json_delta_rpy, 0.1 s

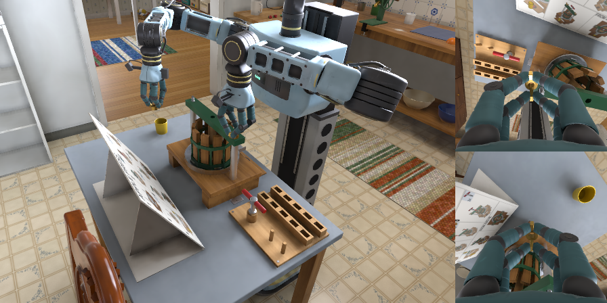R 452 -188 218, 7 4 -100, -73 -67 -8, 0, tips 19 -6 130, 19 9 131, -19 8 131, -19 -7 130. L 365 160 271, 1 0 -100, 27 -96 0, 0, tips 19 7 130, 19 -8 130, -19 -7 130, -19 9 130. Base. Camera 807 749 734, -47 -66 -59, -83 56 4

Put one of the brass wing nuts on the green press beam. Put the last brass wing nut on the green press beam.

{"right": {"position": {"x": -19.5, "y": 10.7, "z": 15.7}, "rotation": {"roll": -0.4, "pitch": 0.4, "yaw": 2.6}}, "left": {"position": {"x": -3.0, "y": -4.5, "z": -4.8}}}
